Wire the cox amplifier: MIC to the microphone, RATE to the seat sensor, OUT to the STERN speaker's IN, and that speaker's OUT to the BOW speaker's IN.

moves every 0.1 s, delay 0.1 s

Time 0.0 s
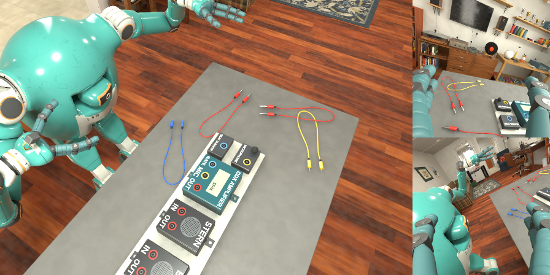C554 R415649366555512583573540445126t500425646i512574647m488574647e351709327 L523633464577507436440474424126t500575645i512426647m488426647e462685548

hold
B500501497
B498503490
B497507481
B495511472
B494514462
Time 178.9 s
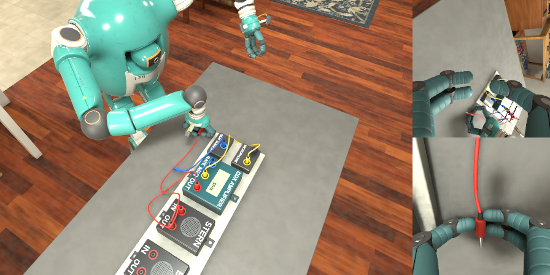C554 R499715408505599513408500538011t500483630i512510630m488513631e424663377 L553666460532573439521432430021t500520630i512481631m488481631e541622570

Rt500502500i500501501m500499500
Rt500504499i500501500m500497499
Rt500506497i500499499m500496498
Ri500498499m500496498
Ri500497499
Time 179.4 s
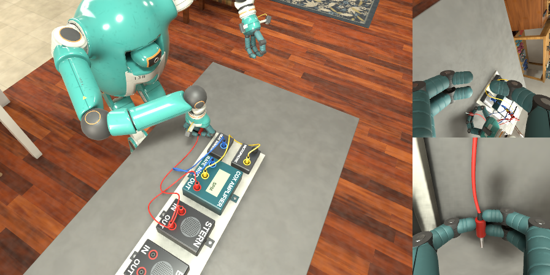C554 R499715408505599513408500538008t500485629i512509629m488512630e424663377 L553666460532573439521432430021t500520630i512481631m488481631e541622570

Rt500504499
hold
hold
R498491500t500510494i500493497m500492496
R496481500t500517488i500486492m500485491
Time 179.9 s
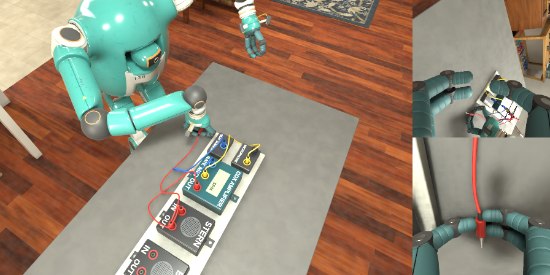C554 R499715408505599513408500538008t500486629i512509629m488512630e424663377 L553666460532573439521432430021t500520630i512481631m488481631e541622570

R493468497500500499500t500523482i500481488m500480487
R488459493500499497500t500522483
R483452486500498492500
R478450479499498487500i500481488
R474453471497497483500t500522483m500480487
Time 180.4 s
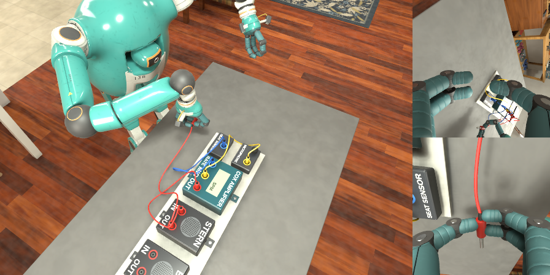C554 R491691402517598512408512536005t500488628i512508629m488511630e412652371 L553666460532573439521432430021t500520630i512481631m488481631e541622570

R472458466495495480500
R471463461491494480500
R471468457487494480500
R472473454484494480500
R473477452481493480500
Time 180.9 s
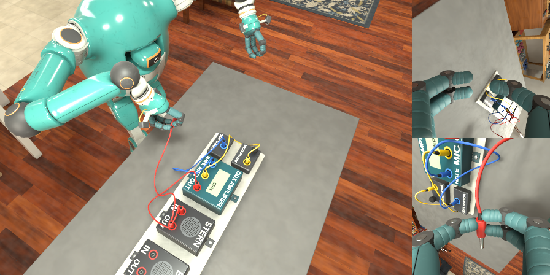C554 R477671380552585497417552520005t500488628i512508630m488511630e376646368 L553666460532573439521432430021t500520630i512481631m488481631e541622570

R474480450477492482500
R475484448473492484500
R478489448471492487500
R481492448470492489500
R484495447468492491500
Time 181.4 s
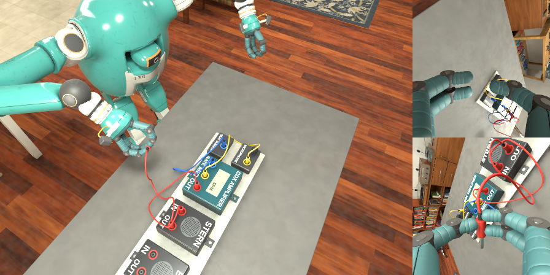C554 R464662350575559471435572476005t500488628i512508630m488511630e346635380 L553666460532573439521432430021t500520630i512481631m488481631e541622570

R486498447466492493500
R488502447466492495500
R491505446465491497500
R496510446465491499500e506524490
R501516445466492500500
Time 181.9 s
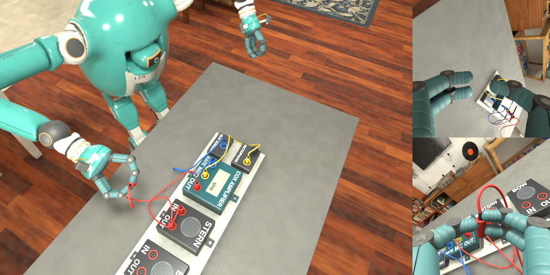C554 R458664321585528456447543427005t500488628i512508630m488511630e343636382 L553666460532573439521432430021t500520630i512481631m488481631e541622570

R509521446466493501500
R516526449469493502500
R520528459477495502500
R522525471486497501500
R518521482493499501500
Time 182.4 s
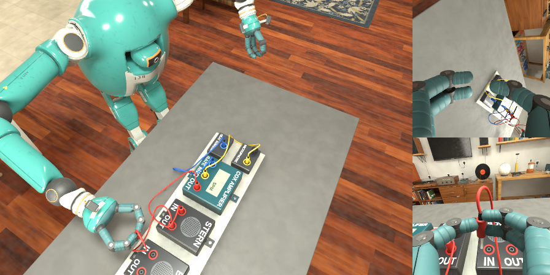C554 R467677298590509457457501410005t500488628i512508630m488511630e361652372 L553666460532573439521432430021t500520630i512481631m488481631e541622570

R513512490
R506506496
R502502498
hold
hold
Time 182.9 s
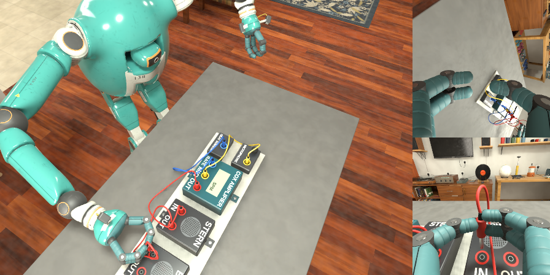C554 R471681295590509457457498410005t500488628i512508630m488511630e366656371 L553666460532573439521432430021t500520630i512481631m488481631e541622570

R500502501500500501500
R500506501
R500509501499500502500
R500510501
R500508501
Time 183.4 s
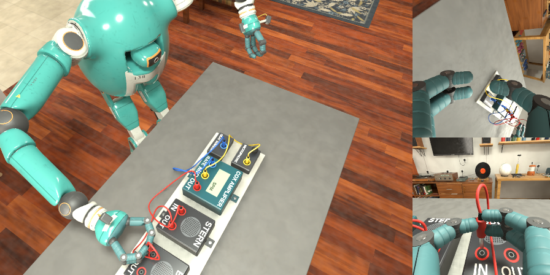C554 R471684295590510457457496410005t500488628i512508630m488511630e366657371 L553666460532573439521432430021t500520630i512481631m488481631e541622570

R500507500
hold
R500501500
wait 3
R500501499
R500502499
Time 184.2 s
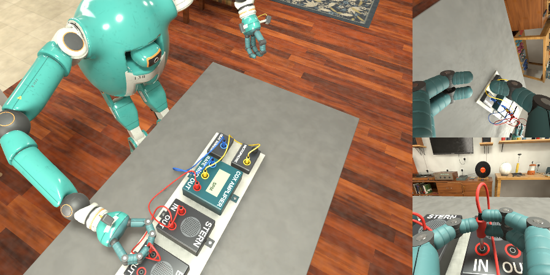C554 R471686295590510457457497410005t500488628i512508630m488511630e366658371 L553666460532573439521432430021t500520630i512481631m488481631e541622570

R501503499
R501504500
R501505500
R501505499
R501505499
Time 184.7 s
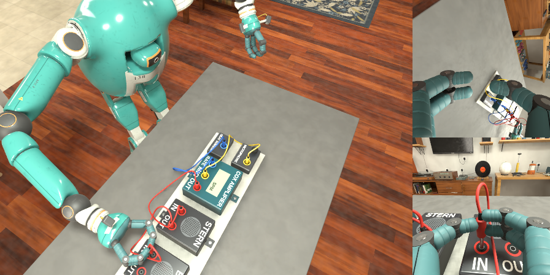C554 R471688295590510457457497410005t500488628i512508630m488511630e367660371 L553666460532573439521432430021t500520630i512481631m488481631e541622570

R500506500
R499506500
R499505500
R499506500
R499507500
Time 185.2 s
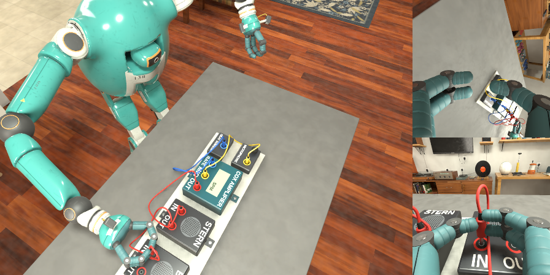C554 R471690295590510457457497410005t500488628i512508630m488511630e368661371 L553666460532573439521432430021t500520630i512481631m488481631e541622570

R499509500501500501500e500506501
R499510500
R499510500
R499509500
R499511500
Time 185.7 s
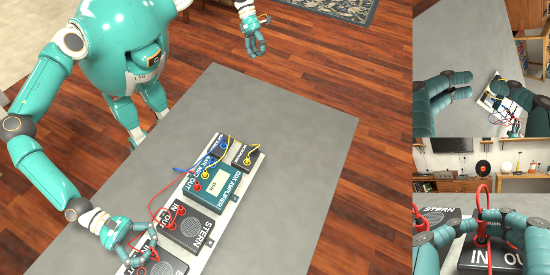C554 R471692295590510457457497410005t500488628i512508630m488511630e368663371 L553666460532573439521432430021t500520630i512481631m488481631e541622570

R499513500
R499515500
R498516500
R498518500
R499517500
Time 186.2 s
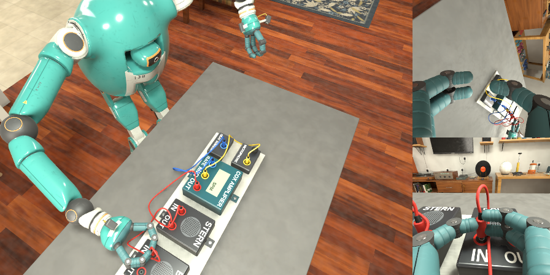C554 R471693295590510457457497410005t500488628i512508630m488511630e369664371 L553666460532573439521432430021t500520630i512481631m488481631e541622570

R499514500
R498515500
R498517500
R498519500
R498522500
